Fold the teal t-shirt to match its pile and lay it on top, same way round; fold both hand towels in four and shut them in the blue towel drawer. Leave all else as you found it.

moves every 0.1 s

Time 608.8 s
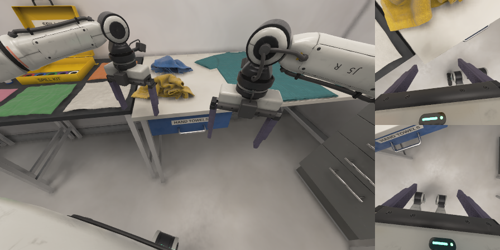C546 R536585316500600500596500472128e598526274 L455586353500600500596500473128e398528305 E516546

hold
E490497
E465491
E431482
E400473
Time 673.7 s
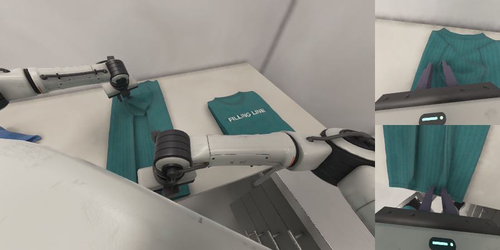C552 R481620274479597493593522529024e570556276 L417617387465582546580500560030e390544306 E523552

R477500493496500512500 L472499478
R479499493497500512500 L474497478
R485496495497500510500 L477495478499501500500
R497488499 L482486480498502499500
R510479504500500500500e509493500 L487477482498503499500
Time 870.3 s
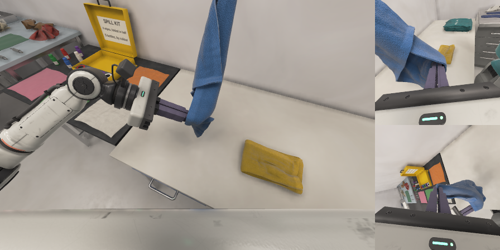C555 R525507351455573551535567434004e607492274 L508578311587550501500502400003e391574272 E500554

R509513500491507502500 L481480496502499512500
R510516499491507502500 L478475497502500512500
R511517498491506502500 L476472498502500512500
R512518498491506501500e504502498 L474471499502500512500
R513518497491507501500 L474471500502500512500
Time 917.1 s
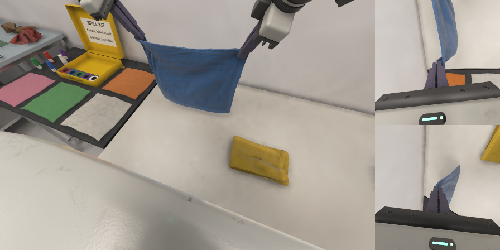C555 R544555357492585552469547418003e590489259 L460555388540585533469547417003e393522307 E520554

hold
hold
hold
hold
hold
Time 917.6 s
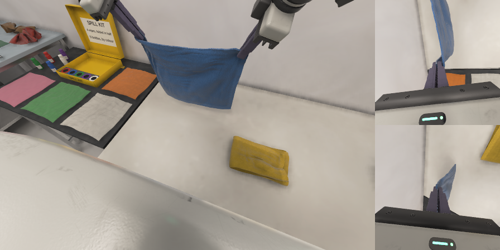C555 R544555357492585552469547418003e590489259 L460555388540585533469547417003e393522307 E520554

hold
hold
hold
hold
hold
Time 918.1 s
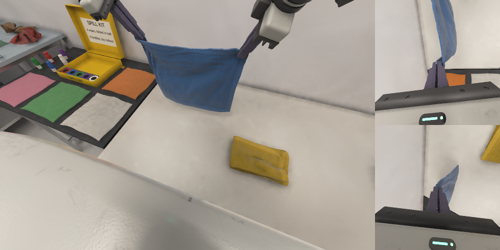C555 R544555357492585552469547418003e590489259 L460555388540585533469547417003e393522307 E520554

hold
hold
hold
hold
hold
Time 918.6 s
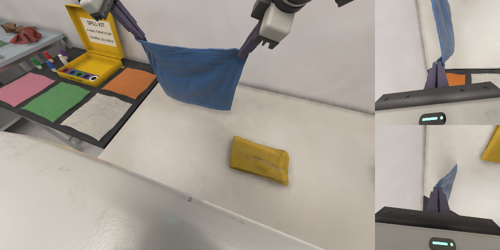C555 R544555357492585552469547418003e590489259 L460555388540585533469547417003e393522307 E520554

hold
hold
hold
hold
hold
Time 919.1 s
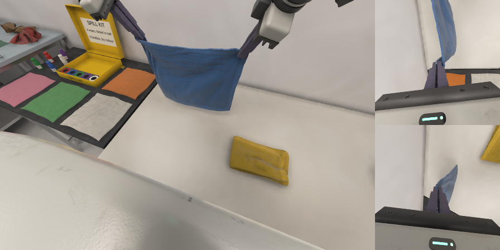C555 R544555357492585552469547418003e590489259 L460555388540585533469547417003e393522307 E520554

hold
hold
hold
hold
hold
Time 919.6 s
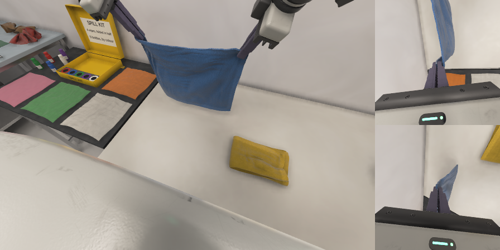C555 R544555357492585552469547418003e590489259 L460555388540585533469547417003e393522307 E520554

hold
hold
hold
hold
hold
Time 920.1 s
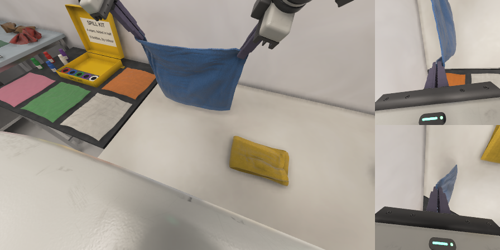C555 R544555357492585552469547418003e590489259 L460555388540585533469547417003e393522307 E520554

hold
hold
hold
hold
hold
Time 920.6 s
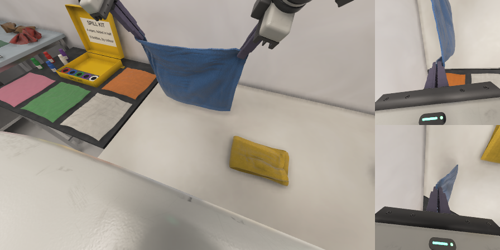C555 R544555357492585552469547418003e590489259 L460555388540585533469547417003e393522307 E520554

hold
L500500500493484493500
L500500500485467487500e500497500
L500500500482461485500
L501499500481461484500
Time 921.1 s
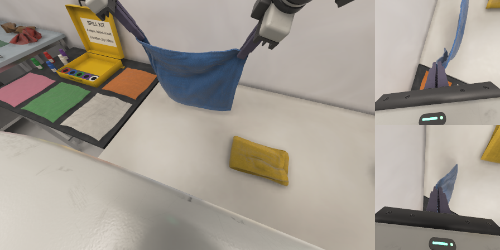C555 R544555357492585552469547418003e590489259 L460555388540585534518529406003e393522307 E520554

L500500500481461484500
L500500500481461485500e501496500
L500500500481460485500
L500499500482460484500
L500500500482460484500
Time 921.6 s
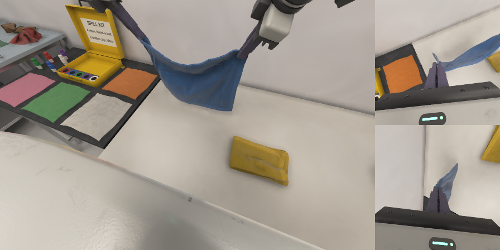C555 R544555357492585552469547418003e590489259 L460555388540585534580485442003e393521306 E520554

L499500500481460484500e499497498
L500500500481461484500
L500499500481461484500
L500500500481460485500
L500500500481460485500
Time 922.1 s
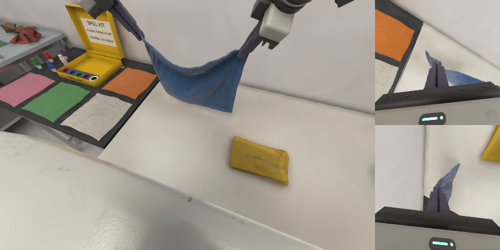C555 R544555357492585552469547418003e590489259 L460555388540585533585452520003e393520306 E520554

L500500500482461484500e499497499
L500500500482460484500
L500499500482460484500
L500500500483463485500
L500500500489477491500
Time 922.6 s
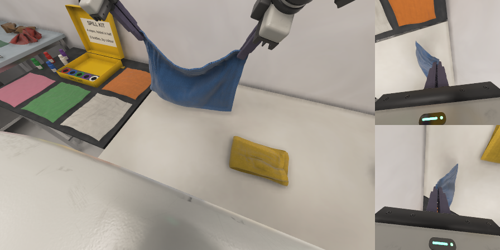C555 R544555357492585552469547418003e590489259 L460555388540585534534452581003e393520306 E520554

L500500500496492497500
hold
hold
hold
hold
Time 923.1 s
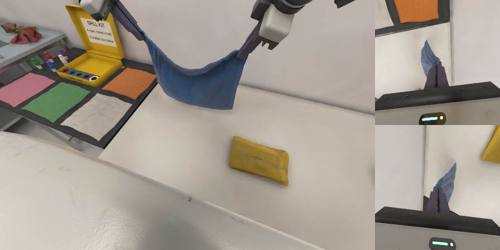C555 R544555357492585552469547418003e590489259 L460555388540585534531453582003e393519306 E520554

hold
hold
hold
hold
hold
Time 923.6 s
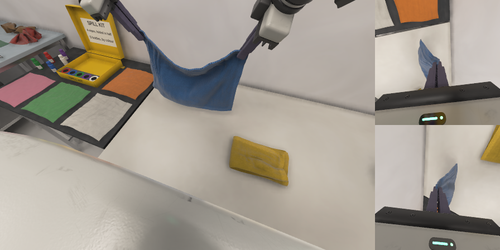C555 R544555357492585552469547418003e590489259 L460555388540585534532453582003e393519306 E520554

hold
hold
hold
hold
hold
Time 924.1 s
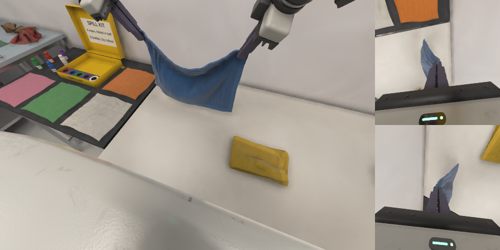C555 R544555357492585552469547418003e590489259 L460555388540585534532453582003e393520306 E520554

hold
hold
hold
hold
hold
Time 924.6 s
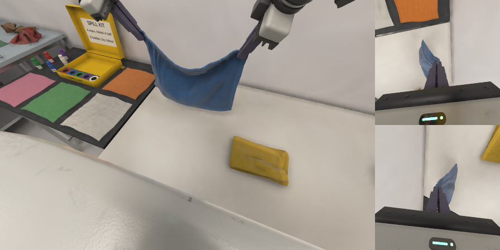C555 R544555357492585552469547418003e590489259 L460555388540585534532453582003e393519306 E520554

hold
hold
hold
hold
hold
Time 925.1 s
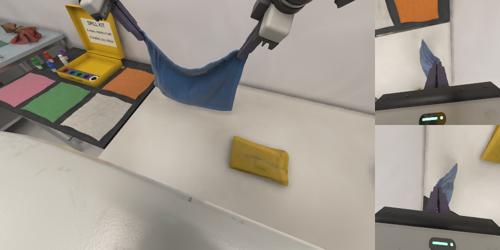C555 R544555357492585552469547418003e590489259 L460555388540585534532453582003e393519306 E520554

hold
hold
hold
R502503499 L497503500
R504506497 L495506500500499499500
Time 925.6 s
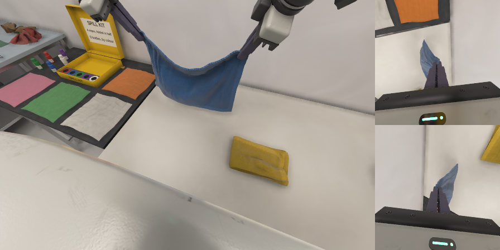C555 R544556356492585552469547418003e591489259 L459556388540585534531453582003e393520306 E520554

R505508496 L494508500
R505508496501500500500 L494508500
R505508496 L494507500501500500500
R505506496 L495507500
R503504497
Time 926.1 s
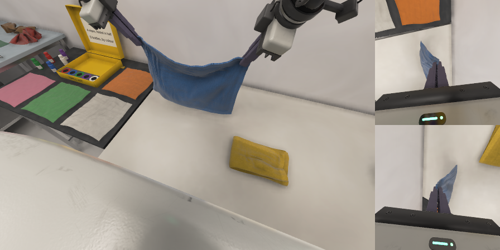C555 R547560354492585553469548418003e594489258 L456560388541585535531452582003e390522304 E520554

L499502500
hold
hold
hold
hold
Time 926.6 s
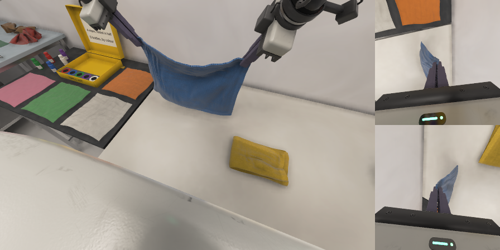C555 R547560354492585552469548418003e594489257 L456560388541585535531452582003e390522304 E520554

hold
hold
hold
hold
hold
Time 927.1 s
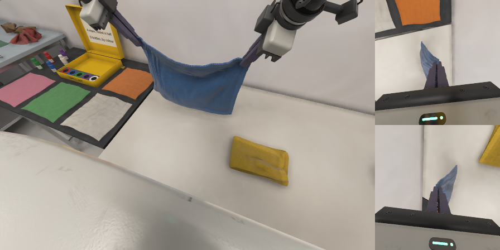C555 R547560354492585552469548418003e594489257 L456560388541585535531452582003e390522304 E520554

hold
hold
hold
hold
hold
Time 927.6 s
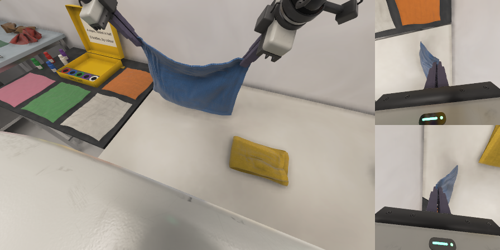C555 R547560354492585552469548418003e594489257 L456560388541585535531452582003e390522304 E520554

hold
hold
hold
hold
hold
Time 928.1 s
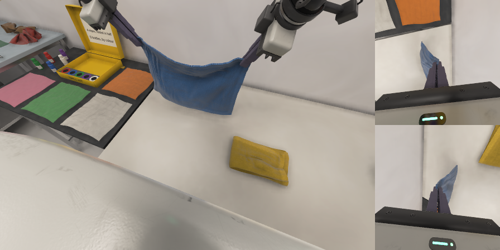C555 R547560354492585552469548418003e594489257 L456560388541585535531452582003e390522304 E520554

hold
R500502499501500499500 L499502499
R500514492 L495513493501500499500
R498526485502500500500 L491526487
R496531481 L489531483
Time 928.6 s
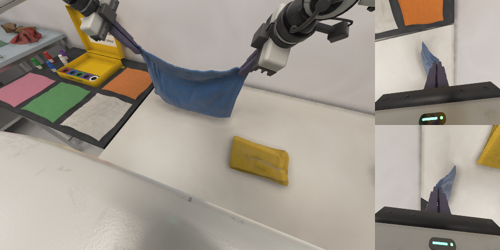C555 R546568350492584554469550419003e595489256 L454567385541584536531450581003e386525300 E520554

R495530479500500500500 L490531481
R493530477498500500500 L491531479499500500500
R491530476e500503502 L491530477
R491529476e504508504 L491529475498500501500
R490528476499500501500e503508505 L491528474
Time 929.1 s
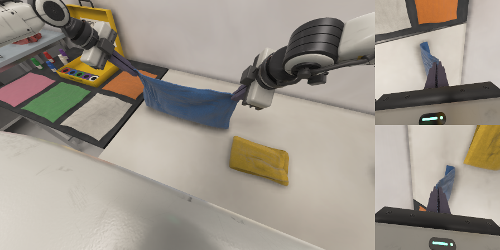C555 R542584337492584553469549418003e596490257 L449584372541585534531452582003e378531290 E520554

R490527475498500501500 L491527474498500501500
R490526474497500501500 L491527473497500501500
R490526473497501501500 L490526473497500501500
R490527472496500501500 L490526473496500501500
R490525471496500501500 L489525472496500501500
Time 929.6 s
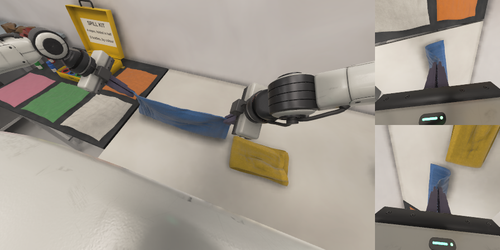C555 R536598323490587548469543415003e596495260 L443598358539587530532457584003e372534279 E520554

R490524471496500502500e498510507 L489524471496500501500
R489523470497500502500e497510508 L489523470496500501500
R488522469496500501500 L489522470496500501500e494506477
R488520469496500501500 L488520469496500502500e495507477
R488519469496500501500 L488518468496500502500
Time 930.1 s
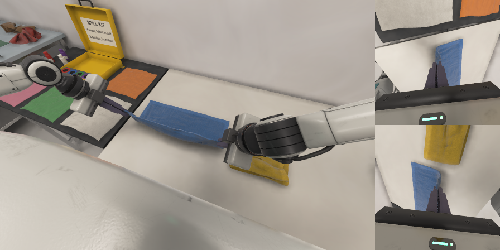C555 R530610306488590543468537413003e595500265 L437610341537590525533463587003e368537267 E520554

R488517467496500502500 L488517468495500501500
R488516466495500502500 L488517467495500501500
R488515466495500502500e496515509 L488515466495500502500
R487515466495500502500e493515510 L487514465495500502500
R487513465495500501500e491516511 L486513464495500502500
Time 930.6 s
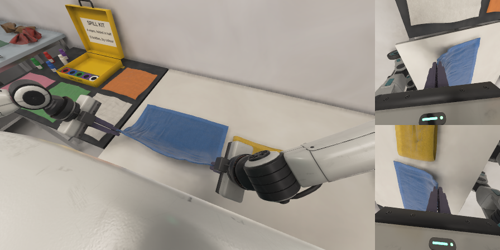C555 R523618288485593535466528410003e593509270 L430618323534592517533471590003e366537253 E520554

R488511466496500501500e490516511 L487511467496500502500
R492506479497500501500 L492507479497500501500
hold
R500500500 L500500500
hold
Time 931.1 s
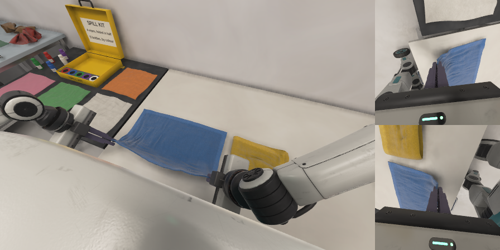C555 R521621280485594532466525409003e590514273 L427621315533593514534474591003e365536245 E520554

hold
hold
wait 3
R503489508498500501500 L502489507498500501500
R506478516495500502500 L504477514495500502500
R507476520494500502500 L506475518494500502500
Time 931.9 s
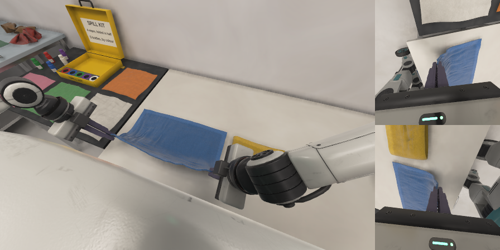C555 R522615285483595528466521408003e593507269 L428614319531594510534479591003e365536250 E520554

R506479521494499502500 L507479520494499502500
R507482523494499502500 L508483522493499503500
R508485525493500503500 L509485525493500503500
R510488527493500503500 L510488527494500502500
R511490528493500503500 L511490528494500502500
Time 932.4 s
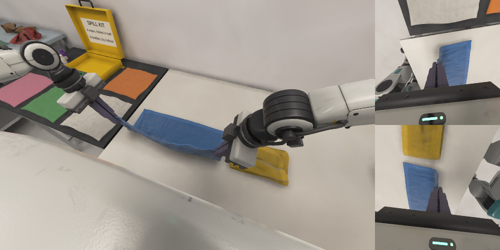C555 R527606299478596516466508406003e599500262 L433606332527596498534492594003e369535271 E520554

R511494527493500502500 L511493529493500503500
R511498528494500502500 L511497529493500503500
R511503528494500502500 L510503528494500503500
R510507528494500503500e501511505 L510508528494500502500e523496536
R510512527494500503500e496522512 L510513528494500502500e526496536
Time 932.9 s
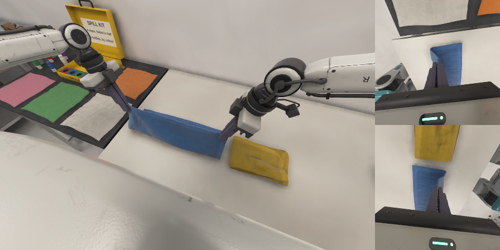C555 R533607314473596505465495406003e602509264 L439607348523596486535506594003e380533294 E520554

R510516527494500502500 L510515528495500503500
R510519525494500502500 L510518525495500503500
R509518524495500502500 L508519523495500502500
R508519522496500501500 L507520521496499502500
R507522520496500501500 L507521520497499502500
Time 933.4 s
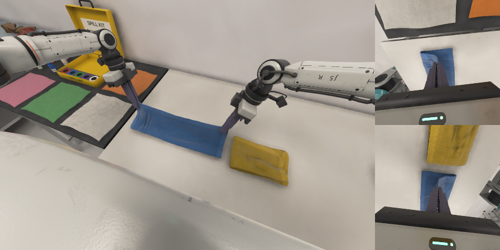C555 R538617327470595494466483407003e598525271 L444617361519595476534517593003e397536311 E520554

R507524519497500501500 L507524519497500501500
R507527518497500501500 L506527518497500501500
R506529516497500501500 L506529516497500502500
R505529513 L505529514498500502500
R503518508499500500500 L503518509499500501500
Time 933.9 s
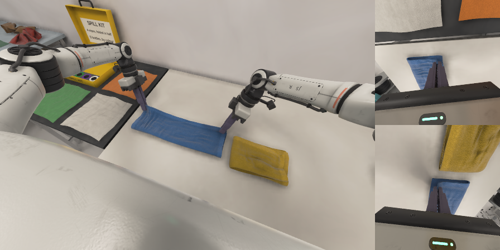C555 R541632335468594488467478408003e588540277 L447632369517594470534523591003e415545320 E520554

L500506503
hold
hold
R501500501
hold
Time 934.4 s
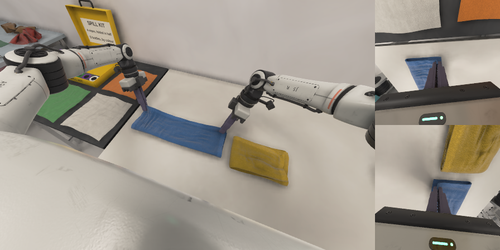C555 R541632335468594489467478408003e587541277 L447632370517594471534522591003e417546320 E520554

R500500500500500500517 L500500500500500500517
hold
hold
hold
hold
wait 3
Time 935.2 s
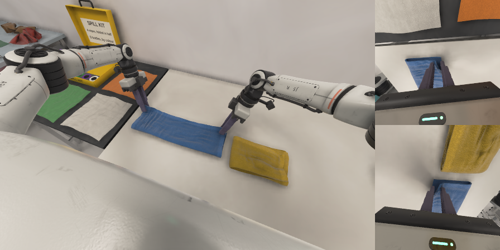C555 R541632335468594489467478408020e587541277 L447632370517594471534522591020e417546320 E520554

R501499501 L500499502
R503498503 L501497504
R504495505 L500494507
R506490505 L499490508
R506484504 L498485507
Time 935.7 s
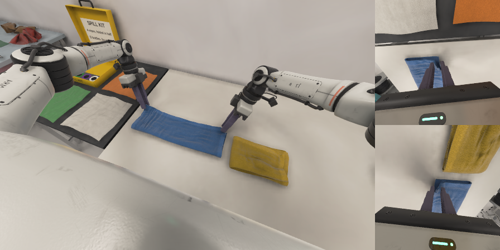C555 R543629337468594489467478408020e586541278 L447629372517594471534522591020e420546321 E520554

R506480502 L497480505
R504477500 L497476503
R501474498 L497474499e490482498
R499479497 L499479497
R500489498 L499489498
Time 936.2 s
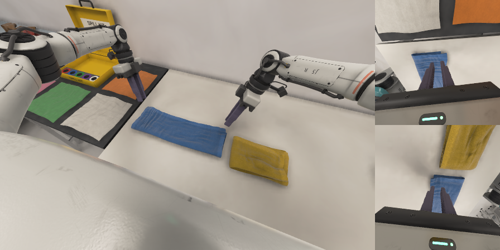C555 R544617337468594489467478408020e590533277 L446617373517594471534522592020e417539322 E520554

hold
hold
hold
R506494493501500498520 L498501496502507499520
R512487487503499497500 L497501493505513498500
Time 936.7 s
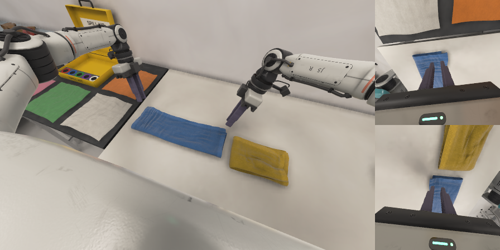C555 R546616335470595490467480408020e592532275 L445618372516595472540520589020e415538321 E520554

R516483484504499496500e524476484 L496499492507516498500
R516484483504499496500e522474482 L496499493506516498500
R517485482504499496500 L496501494506516497500
R518486481503499497500 L496501494506516497500
R518486480503499497500 L496500493506516498500
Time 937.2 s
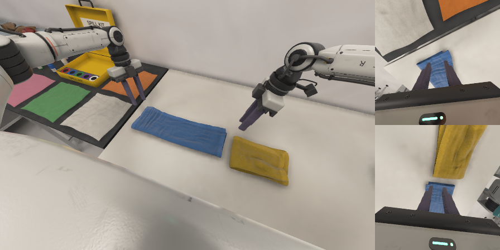C555 R555607325477597497467489406039e604519266 L443617368513597479566507575040e405536316 E520554

R519487479503499496500 L497500494506515498500
R519487479503499496500 L497500495506515498500
R519487478503498496500 L497500495506516498500
R520489477503498496500 L498500495506516498500
R521490477504499496500 L499500495506516498500
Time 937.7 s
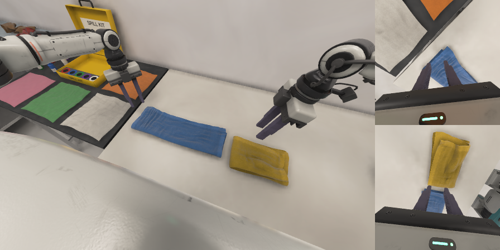C555 R566600313484599504469499405040e615511252 L442617365511599487585497552040e397535311 E520554

R521490476504499496500 L499501496506516497500e489498492
R522490476503499496500 L499501496505516497500e490497492
R522491475503499496500 L499500497506516498500
R522492475503499496500e514495467 L500500497506515498500
R523493473501498497500e512497467 L500501497504514499500
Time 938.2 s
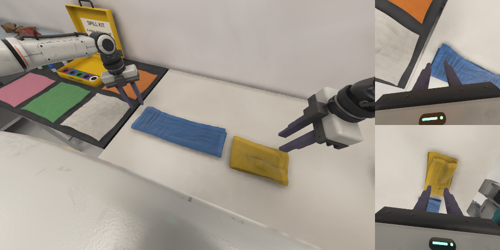C555 R578595300491599511471508405040e624507234 L441618363513599495596489524040e392535307 E520554

R523493472499498498500e514507467 L500502497502512499500
R524494470497498498500e515515467 L500503497501511499500
R525494469497498498500 L500504497501511500500
R526494467497498498500 L500506496502512500500
R526494467497497498500 L500507497502512500500
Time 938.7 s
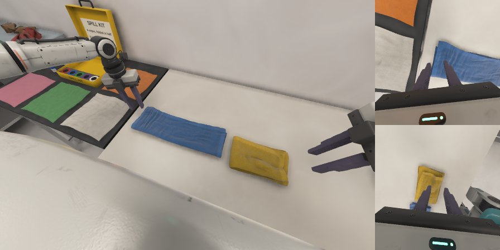C555 R592592283494600507475506403040e631514214 L442620362512599495599488501040e391535306 E520554

R527494465497497498500e507523460 L500508497501511500500
R528495464497498498500 L501509498501511500500
R530496463497498498500 L501509498502511500500
R530495463498498498500 L501510498502511500500
R530496461498498497500 L500511498501511500500
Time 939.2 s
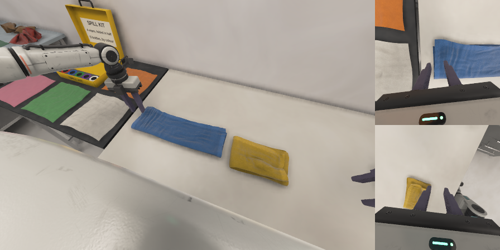C555 R607589263497600504480503402040e632528191 L442625360511599495597488480040e391537306 E520554

R531497461497498497500 L500511498501512499500
R532498460497497498500 L501511498502512499500
R530498462497498498500 L501511499502510500500
R519499476 L500507499501506500500
R507499492
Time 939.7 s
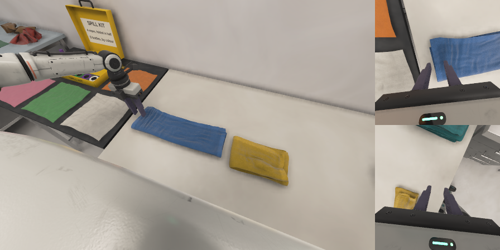C555 R620588246499600501483501401040e626542174 L442630360511599496592488463040e391539306 E520554

hold
hold
hold
hold
R500500501500499500500
hold
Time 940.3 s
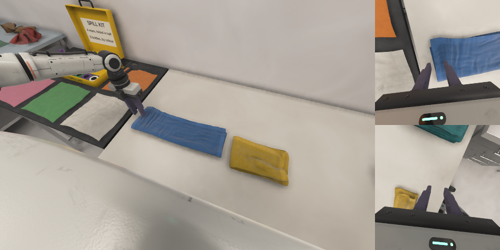C555 R620588246500600500483500401040e626542174 L442630360512599495592488464040e391539306 E520554

hold
hold
L501509500
L502517500
L501517499
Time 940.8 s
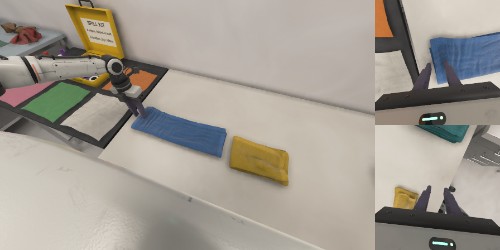C555 R620588246500600500484500401040e626542174 L443634360512599495592488464040e392540307 E520554

L500511499e504500504
L500507500e503499503
R501500500 L500504501
L500503500
hold
hold
